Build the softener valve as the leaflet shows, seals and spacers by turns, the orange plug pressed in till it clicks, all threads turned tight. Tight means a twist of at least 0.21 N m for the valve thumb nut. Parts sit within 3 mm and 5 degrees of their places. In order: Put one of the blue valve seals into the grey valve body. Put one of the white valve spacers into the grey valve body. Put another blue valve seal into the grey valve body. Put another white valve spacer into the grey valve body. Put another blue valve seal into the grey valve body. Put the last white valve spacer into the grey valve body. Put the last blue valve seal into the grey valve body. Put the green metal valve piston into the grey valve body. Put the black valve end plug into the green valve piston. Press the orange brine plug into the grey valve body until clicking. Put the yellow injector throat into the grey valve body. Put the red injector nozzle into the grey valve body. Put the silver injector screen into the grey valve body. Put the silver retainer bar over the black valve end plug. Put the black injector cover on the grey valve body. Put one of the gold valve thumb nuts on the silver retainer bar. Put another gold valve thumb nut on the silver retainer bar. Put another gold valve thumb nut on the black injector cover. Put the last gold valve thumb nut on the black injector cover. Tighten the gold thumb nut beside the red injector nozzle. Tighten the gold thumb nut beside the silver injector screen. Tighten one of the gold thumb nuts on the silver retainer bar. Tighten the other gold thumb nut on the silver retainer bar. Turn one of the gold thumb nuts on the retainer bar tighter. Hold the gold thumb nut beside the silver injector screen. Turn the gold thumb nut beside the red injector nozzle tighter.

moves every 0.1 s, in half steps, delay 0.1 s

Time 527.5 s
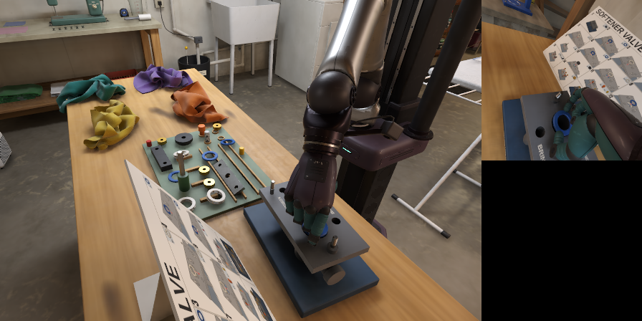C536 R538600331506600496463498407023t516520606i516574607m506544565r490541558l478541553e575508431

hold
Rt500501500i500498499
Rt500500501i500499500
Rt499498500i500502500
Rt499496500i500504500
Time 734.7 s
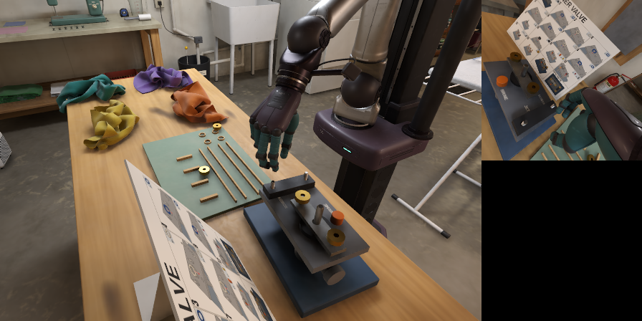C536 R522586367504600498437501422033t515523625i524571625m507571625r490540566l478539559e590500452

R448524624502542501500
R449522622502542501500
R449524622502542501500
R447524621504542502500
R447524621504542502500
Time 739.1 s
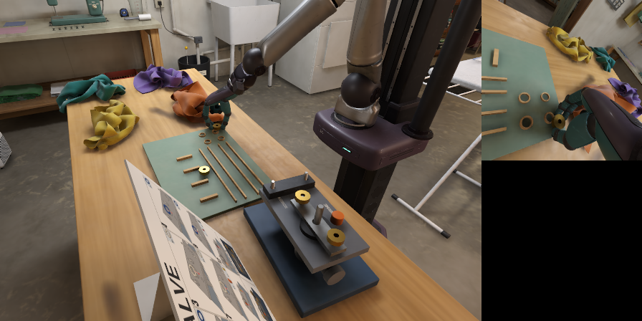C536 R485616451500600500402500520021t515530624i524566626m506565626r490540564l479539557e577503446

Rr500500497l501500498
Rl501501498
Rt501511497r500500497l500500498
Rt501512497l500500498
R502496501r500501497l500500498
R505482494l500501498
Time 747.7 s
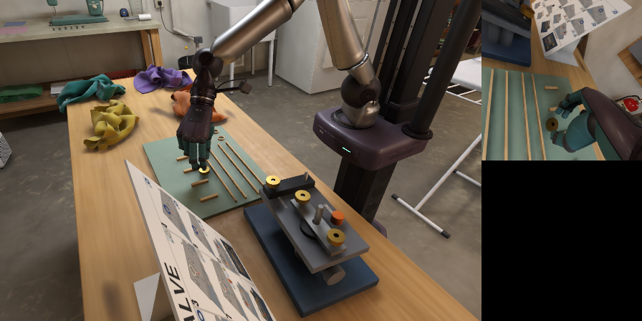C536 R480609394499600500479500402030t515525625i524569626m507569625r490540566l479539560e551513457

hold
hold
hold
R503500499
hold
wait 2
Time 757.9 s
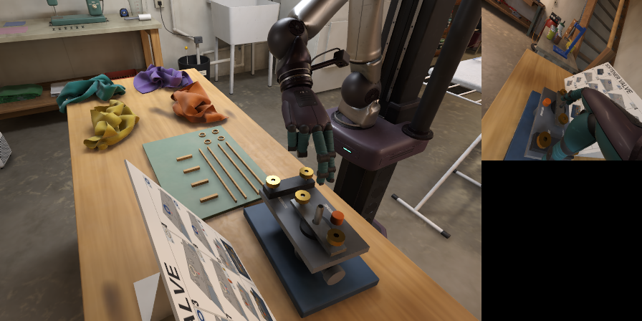C536 R538580355507598483518482403096t515488623i524605624m506606625r490540566l478539560e577502454

R500502491489476499500e466512487
R500508491489478499500e467512485
R501512494489478499500
R501512494489478499500
R500512496491482500500
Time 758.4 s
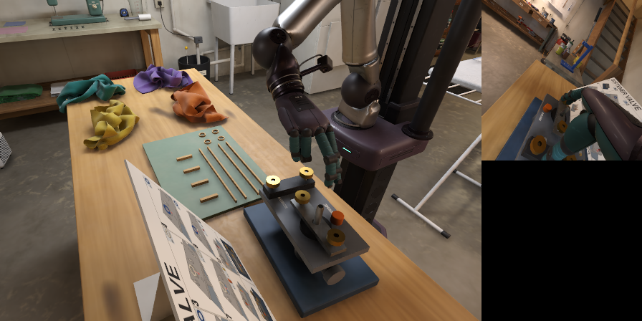C536 R538581352512596476537473411096t515488623i524605624m506606625r490540566l478539560e569505451

R501512498494488499500
R500514500497494501500
R502516501
R502516501500498500500
R501516503
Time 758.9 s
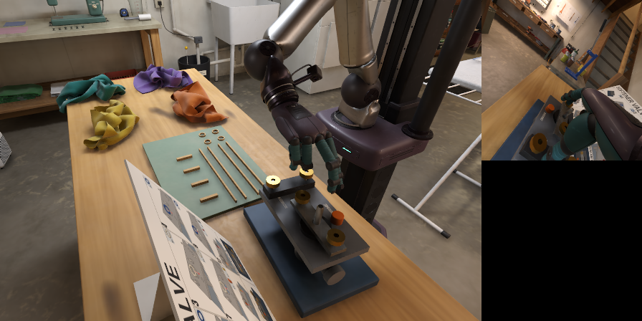C536 R538584351514595473544469416096t515488623i524605624m506606625r490540566l478539560e564507450

hold
hold
hold
hold
R515500505
R529500508
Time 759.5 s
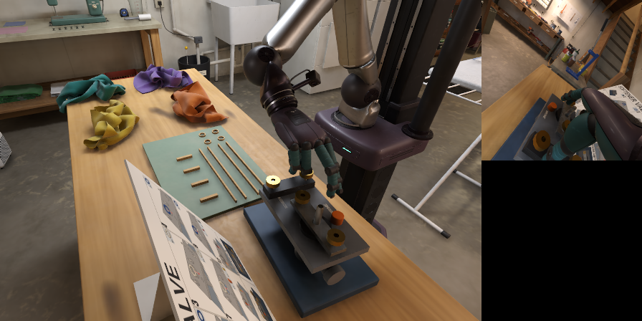C536 R538586351515595473545469416096t515488623i524605624m506606625r490540566l478539560e562508450

R545500505
R548498498
R552498486
R546498476t505508503
R531498471t504513506
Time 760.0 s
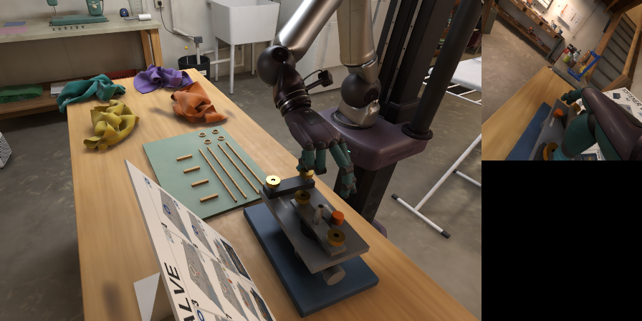C536 R545587351514595473545470416096t513477618i524605624m506606625r490540566l478539560e567506451

R508500471t500516506
R483500480t498511503
R468498493t498502500
R457498505t498496499
R453498517t497492498
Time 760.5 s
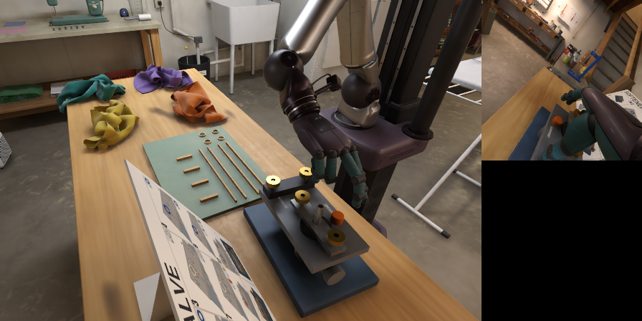C536 R546587346515595473545469416096t517495625i524605624m506606625r490540566l478539560e564507448

R457498527t495488497
R468500536t495482495
R493500537t500480494
R518498527t503486495
R537498512t502499500
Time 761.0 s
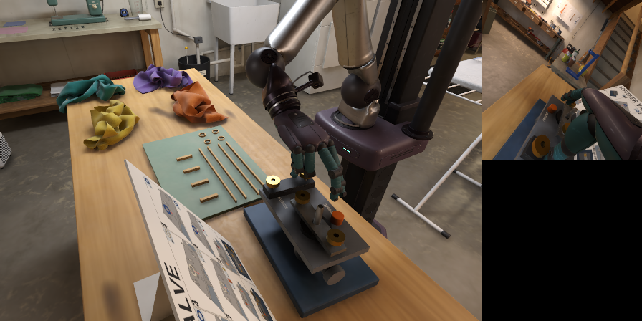C536 R539587350515595473545469416096t513486622i524605624m506606625r490540566l478539560e562508450

R546498498t501504502
R547500488t501506503
R543498477t502509504
R530498472t503514506
R508498471t499516506
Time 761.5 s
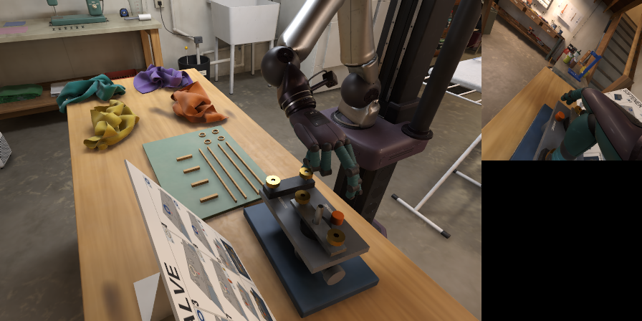C536 R547587350514595473545470416096t517477619i524605624m506606625r490540566l478539560e567506451

R483500480t497512504
R466500492t498503501
R456498507t499497499
R453498517t499493498
R459498528t496489496
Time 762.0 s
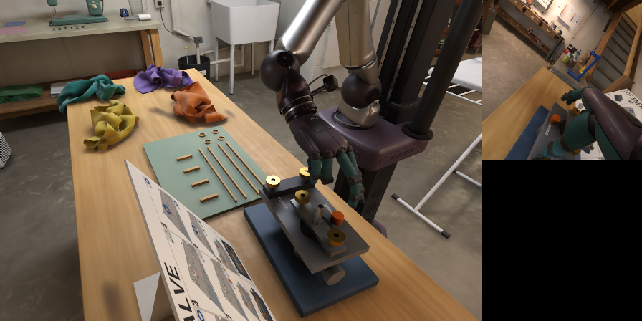C536 R545587346515595473545469416093t518498626i524605624m506606625r490540566l478539560e563507448

R468498536t496482495
R493498535t500479494
R519498525t503486495
R538500510t502499500
R546500498t501504502
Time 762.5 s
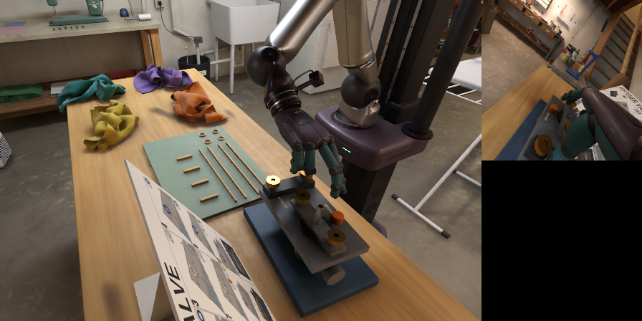C536 R540587351515595473545469416096t514482621i524605624m506606625r490540566l478539560e563507451

R547498488t501506503
R544498480t503510504
R530498472t503514506
R508500471t499516506
R483500480t497512504
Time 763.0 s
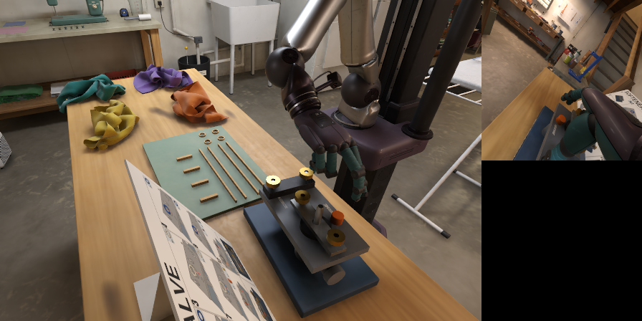C536 R548587350514595473545470416096t518480620i524605624m506606625r490540566l478539560e567506451

R466498492t498504501
R456498507t499497499
R453498517t499493498
R459498528t497488497
R470498536t497483495
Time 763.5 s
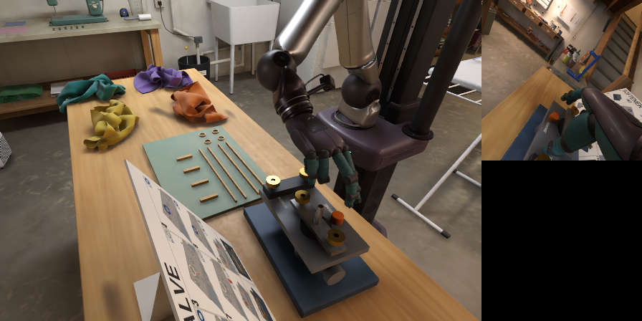C536 R543587346515595473545469416090t517501626i524605624m506606625r490540566l478539560e562508448

R495500536t501480494
R519498525t503486495
R538498510t502498499
R546498498t501504502
R547500488t500506503
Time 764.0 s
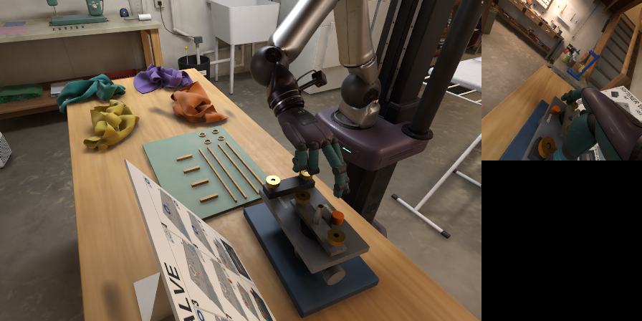C536 R542587351515595473545469416096t515481620i524605624m506606625r490540566l478539560e564507451

R544500480t504509504
R528500472t502514505
R508498471t499515505
R483498480t497510503
R465498494t498501500
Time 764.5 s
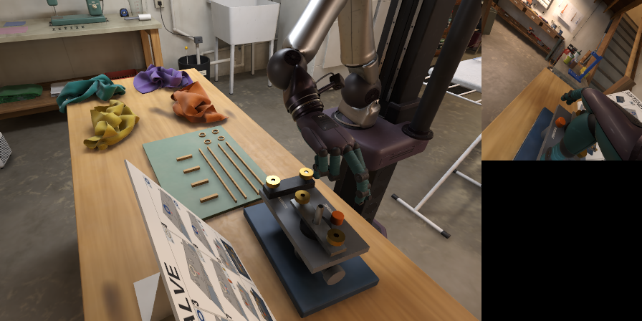C536 R549587347514595473545470416096t517490624i524605624m506606625r490540566l478539560e566506450

R456498507t499497499
R452498518t498493498
R456498529t496488497
R461498536t496483495
R477498531t501479494
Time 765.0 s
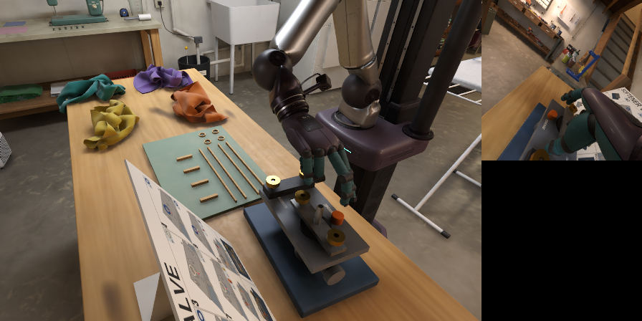C536 R542586346515595473545469416088t516502626i524605624m506606625r490540566l478539560e562508449

Rt503488496
Rt502500500
Rt501505502
hold
hold
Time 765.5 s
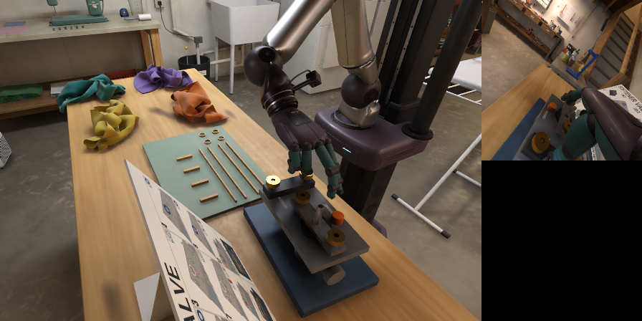C536 R538586350515595473545469416096t515485622i524605624m506606625r490540566l478539560e561508450

hold
hold
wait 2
R514500507
R529500510
R543500508
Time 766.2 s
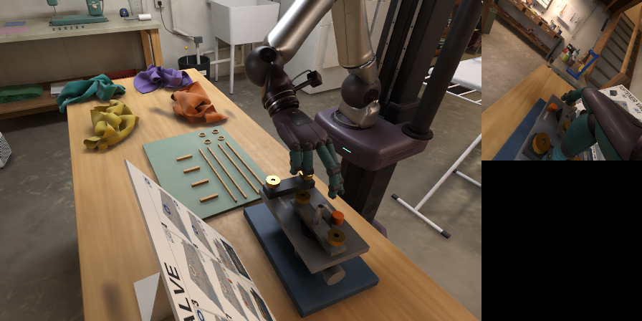C536 R539587351515595473545469416096t515487623i524605624m506606625r490540566l478539560e562508450

R549500500
R551500488t504503501
R548498477t506508503
R531498469t504512505
R506500470t498511504
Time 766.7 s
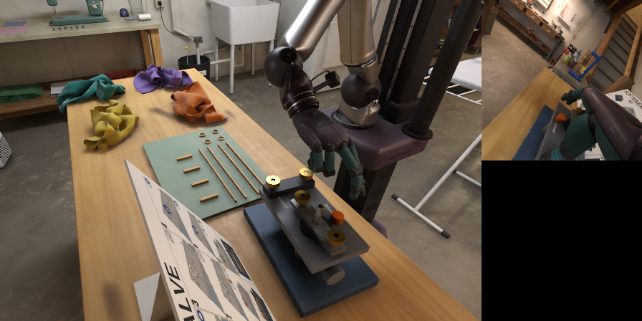C536 R547587350514595473545470416096t518482621i524605624m506606625r490540566l478539560e567506451

R482500482t498504501
R467498494t498499500
R456498507t499497499e484508492
R451498518t497494498
R457498527t495490497
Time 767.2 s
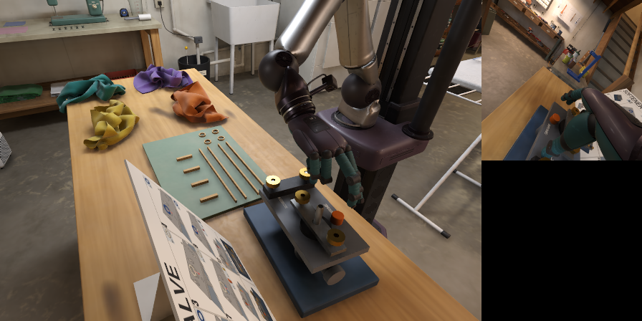C536 R544587346515595473545469416092t520499626i524605624m506606625r490540566l478539560e563508449

R468500536t494482495
R491500536t497477493
R518500527t502482494
R537498512t502497499
R546498498t502504502
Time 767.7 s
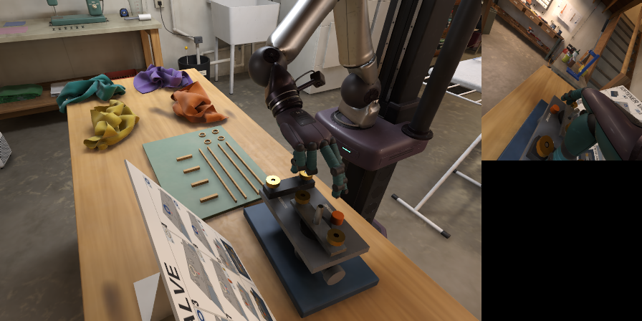C536 R541587351515595473545469416096t513481620i524605624m506606625r490540566l478539560e563507450

R547498488t502507503
R544498480t503509504
R530498472t503514505
R508500471t499516506
R483500480t498511503
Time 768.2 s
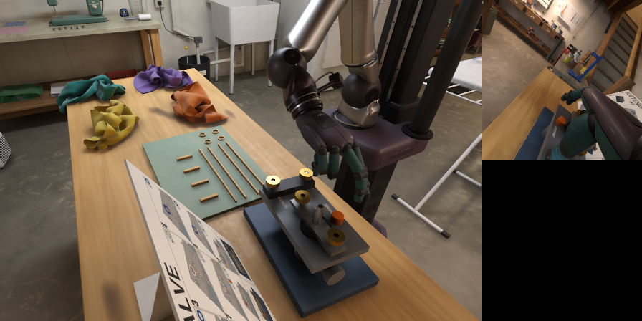C536 R549587348514595473545470416096t517487623i524605624m506606625r490540566l478539560e567506450

R465498494t499501500
R456498507t499496499
R453498517t498493498
R457498527t495488497
R468498536t495482495
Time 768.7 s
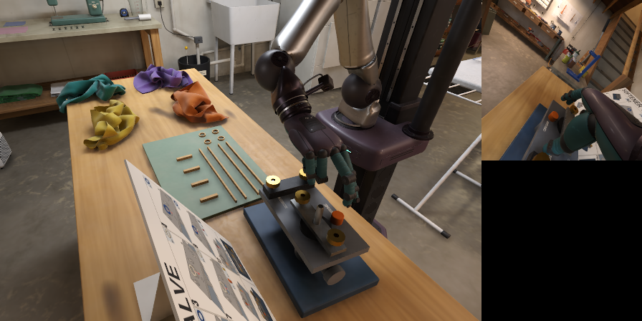C536 R542587346515595473545469416088t518503627i524605624m506606625r490540566l478539560e562508448

R493500537t499478493
R518498527t503484494
R538498510t501498499
R546498498t501504502
R547500488t501507503
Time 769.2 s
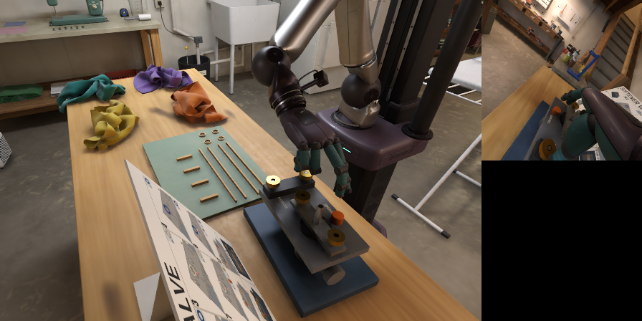C536 R543587351514595473545469416096t513481620i524605624m506606625r490540566l478539560e564507451

R544500480t503509504
R530498472t503513505
R508500471t499514505
R483498480t498510503
R465498494t498501500
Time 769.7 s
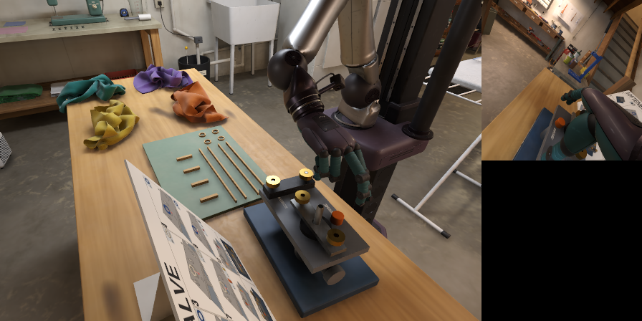C536 R549587347514595473545470416096t517489624i524605624m506606625r490540566l478539560e566506450

R456498507t499497499
R453498517t498493498
R454498528t496489497
R461496536t495483495
R477496531t499478494
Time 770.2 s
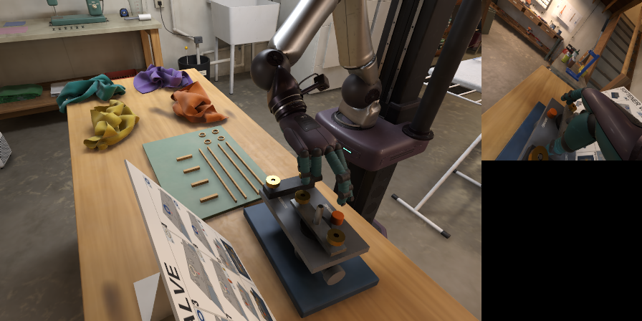C536 R540587347515595473545469416091t512500626i524605624m506606625r490540566l478539560e562508449

R494496517t502485495
Rt501499500
Rt501505502
hold
R503498504t501504501
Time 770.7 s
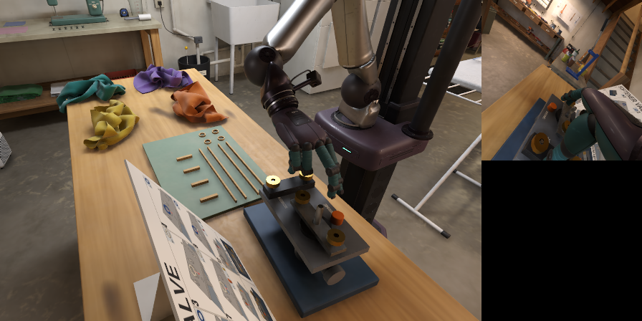C536 R538586350515595473545469416096t514484622i524605624m506606625r490540566l478539560e562508450

R514500507
R529502510
R541502507
R549500500
R551498488t504502501
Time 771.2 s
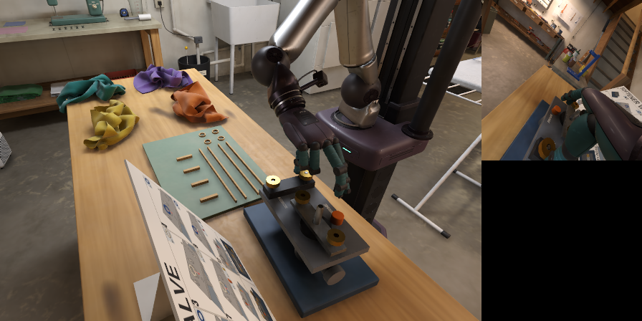C536 R541587352514595473545469416096t511486622i524605624m506606625r490540566l478539560e564507451

R550498476t507505502
R535498466t507509504
R509500469t500510503
R483500480t499504501
R465498493t498500500
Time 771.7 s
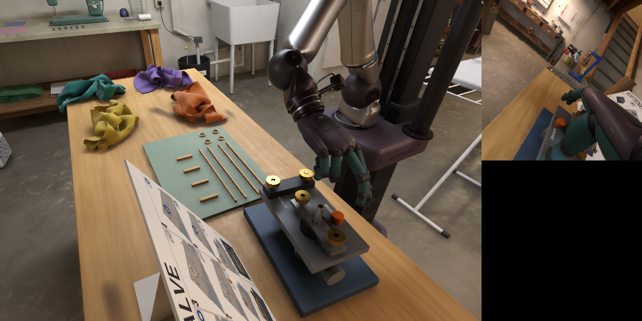C536 R549587346514595473545470416096t518490624i524605624m506606625r490540566l478539560e566506450

R456498507t498497499
R451498518t496495498
R453498530t493490497
R459496535t492483495
R475496532t495476494
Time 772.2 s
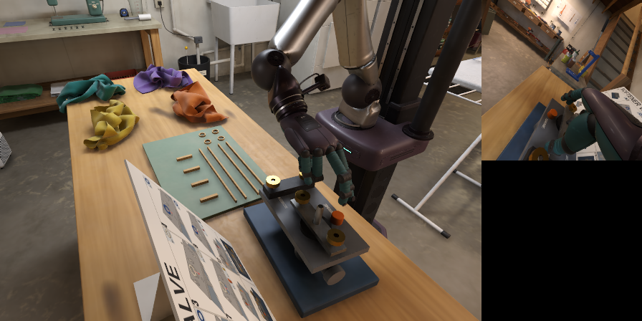C536 R540587347515595472545469416088t513503626i524605624m506606625r490540566l478539560e562508449

Rt501482494
Rt502497499
R501500503t503505502
Rt502507503
R496496503500502500500t501505502
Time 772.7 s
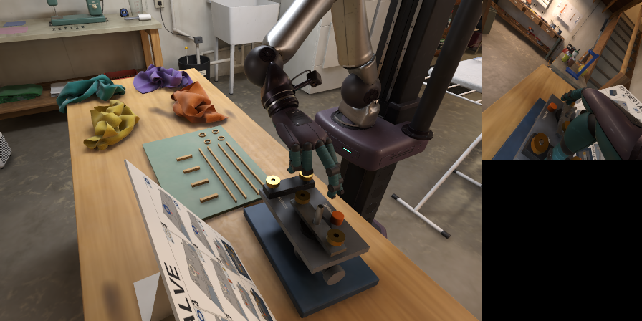C536 R538586350515595473545469416096t514484622i524605624m506606625r490540566l478539560e561508450

R486484497500508500500
R469472491500516500500
R441470484500526500500
R421476478500534500500
R414488474499538502500
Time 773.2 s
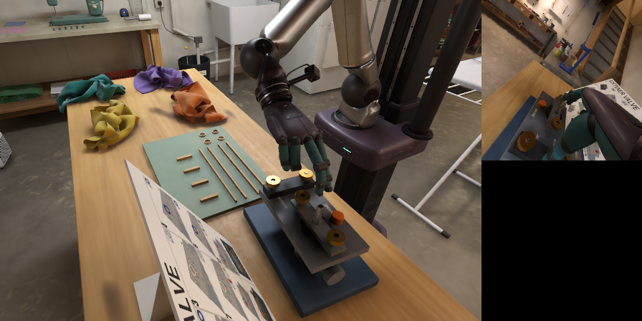C536 R533583349512595472538469413096t515488623i524605624m506606625r490540566l478539560e562508450

R422500476499536502500
R445520485499530502500
R470532494498520499500
R489526499500512500500
hold
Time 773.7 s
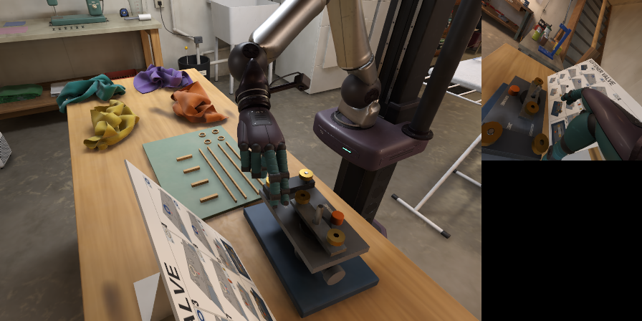C536 R517585344505595470514469406096t515488623i524605624m506606625r490540566l478539560e559510448

R501502503499502502500
hold
R501498503
R504498502
R514498503
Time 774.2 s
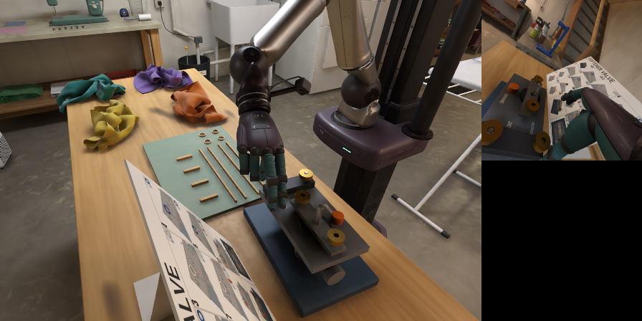C536 R517586344504595469513469406096t515488623i524605624m506606625r490540566l478539560e558510448

R527500500
R538500492
R545498482e519492489
R544498471t504502501
R539498464t507508504
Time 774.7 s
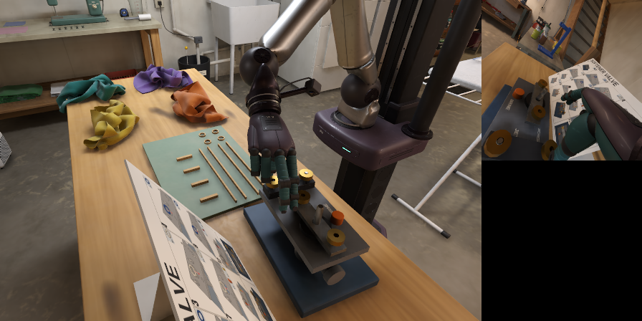C536 R522587343504595470513469406096t510479619i524605624m506606625r490540566l478539560e561509448

R520498461t507514506
R497500470t502517507
R475500487t499510503
R466498505t498501500
R461496523t498496499
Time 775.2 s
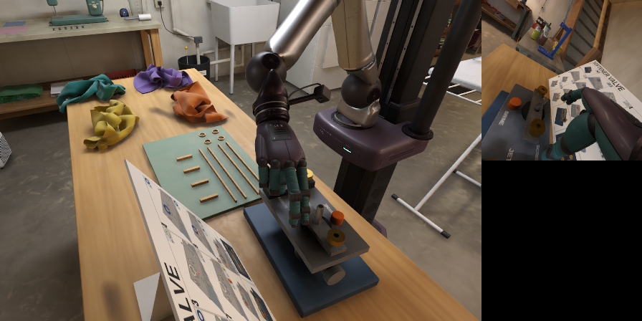C536 R524587336504595470513469406096t517493625i524605624m506606625r490540566l478539560e560509444

R460498534
R468500542t494488497
R480500544t493481495
R503500538t496475493
R526498520t502482494
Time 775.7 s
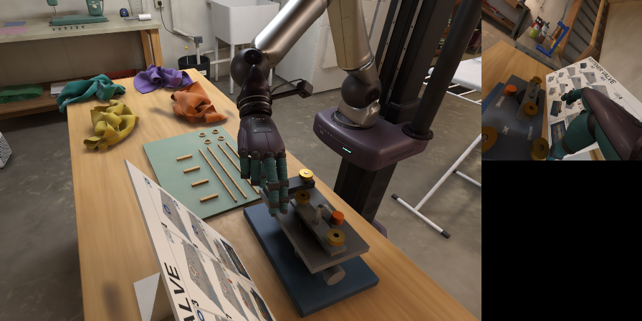C536 R517587342504595469513469406096t512490624i524605624m506606625r490540566l478539560e558510446

R537498498t502497499
R540500482t502505502
R539500472t502507503
R533498465t503510504
R518498464t503515506
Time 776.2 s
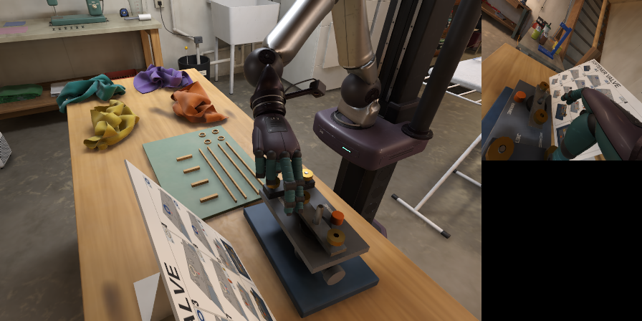C536 R524587341504595470513469406096t514476618i524605624m506606625r490540566l478539560e561508447

R497498470t499517506
R477498488t497511503
R466498505t498503501
R460498522t499497499
R460500534t499493498
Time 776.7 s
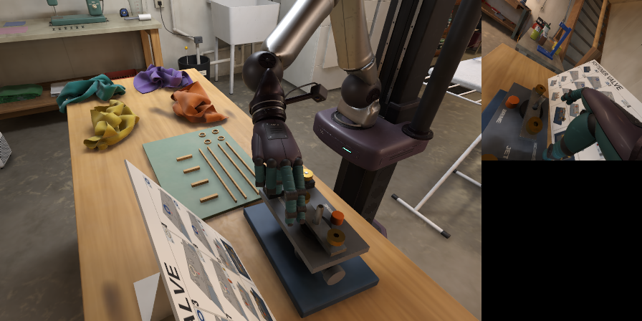C536 R523586336504595469513469406095t517496625i524605624m506606625r490540566l478539560e559510444

R466500541t496489497
R480500544t495481495
R504500536t499476493
R527498518t503484494
R537498498t502498499
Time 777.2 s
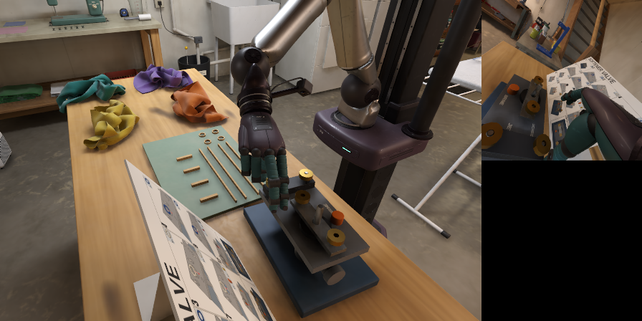C536 R518587343504595469513469406096t514484621i524605624m506606625r490540566l478539560e558510447

R542498483t501505502
R539498472
R533498465t502509504
R519498463t502512505
R497500471t498513505
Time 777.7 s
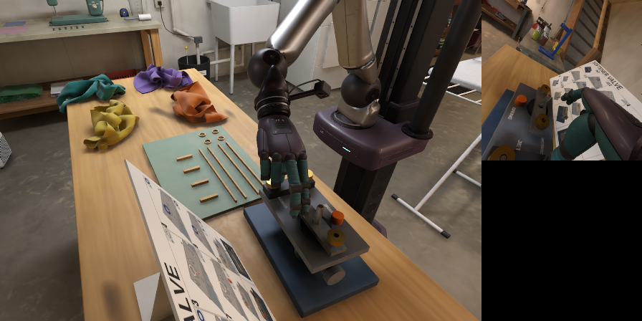C536 R526586339504595470513469406096t518481621i524605624m506606625r490540566l478539560e561508447

R476500490t497509503
R465498507t498501500
R461496520t499497499
R460498531t498493498
R468498540t496489496
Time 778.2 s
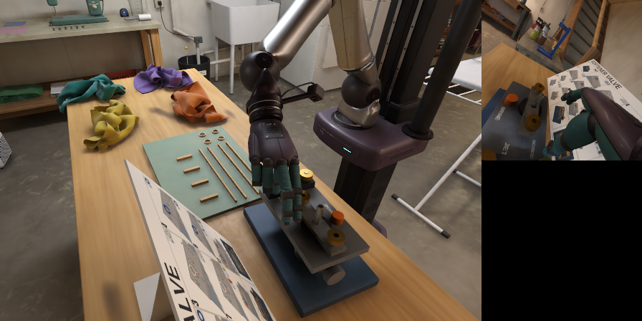C536 R521587337505595469513469406092t518499626i524605624m506606625r490540566l478539560e558510445

R480500544t495482495
R503500538t498477493
R526498520t503483495
R539498498t502497499
R542498483t502504502
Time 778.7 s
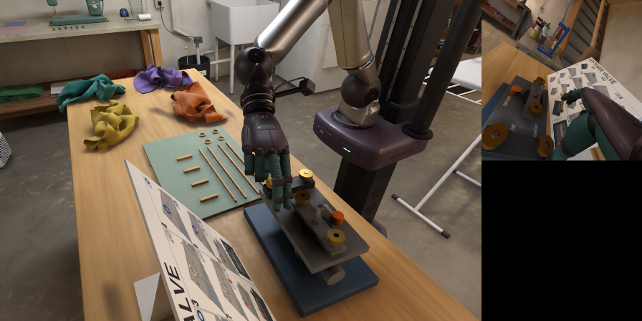C536 R520587344504595469513469406096t513481620i524605624m506606625r490540566l478539560e559509448

R539500472t501507502e514498485
R533498465t503509504
R516498463t501512505
R495498470t497512504
R476500490t497508502
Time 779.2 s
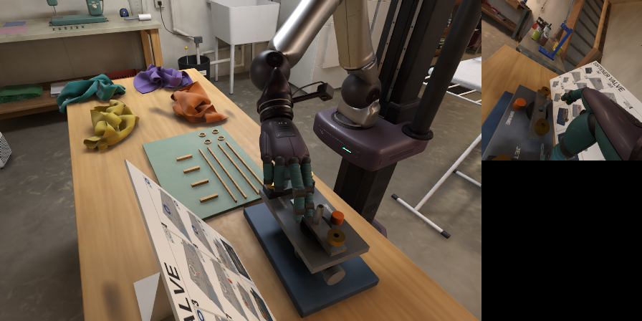C536 R526587337504595470513469406096t517487623i524605624m506606625r490540566l478539560e562509446

R465498507t498501500
R461498523t500497499
R460498534t499494498
R465498543t497489497
R472498546t494483495
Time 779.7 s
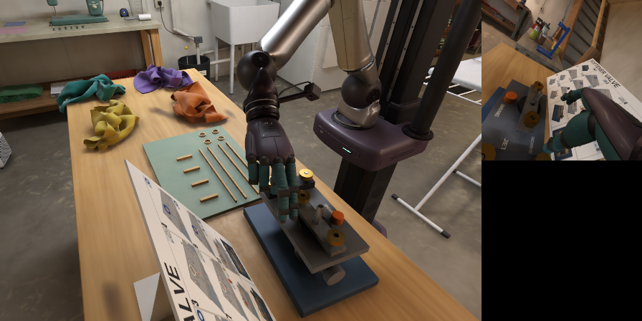C536 R520587338505595469513469406087t520504627i524605624m506606625r490540566l478539560e558510445

R483498538t495474493
Rt501479493
R502498505t501497499
Rt502505502
hold
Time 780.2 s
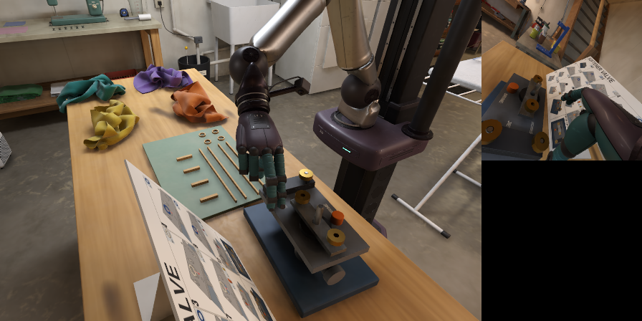C536 R517586344504595469513469406096t514482621i524605624m506606625r490540566l478539560e558510448

R504498502
R514498503
R529500501
R541500494t500501500
R545500482
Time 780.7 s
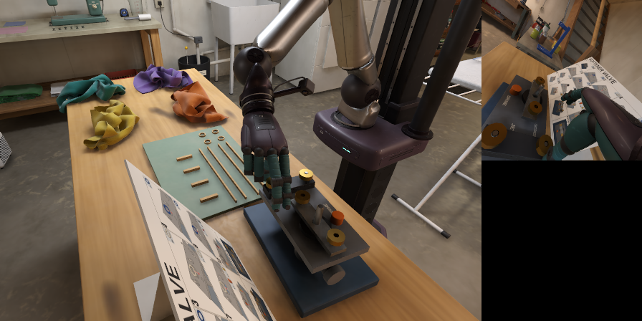C536 R519587344504595469513469406096t514486622i524605624m506606625r490540566l478539560e559509448

R544500471
R537498463t506508504
R522498462t506514507
R498500468t502518507
R477500488t499511503
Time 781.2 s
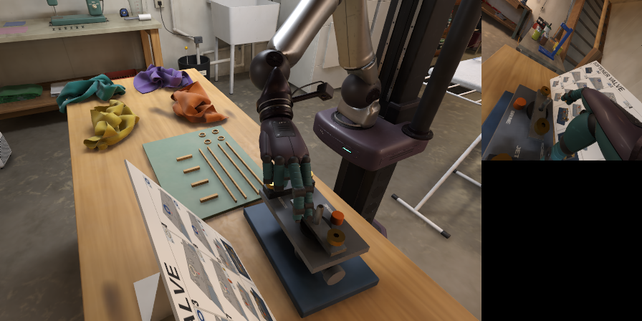C536 R526587337504595470513470406096t518487623i524605624m506606625r490540566l478539560e561509446

R465498507t498500500
R461496523t498495499
R461498532t497493498
R467498539t494489497
R478500543t492482495
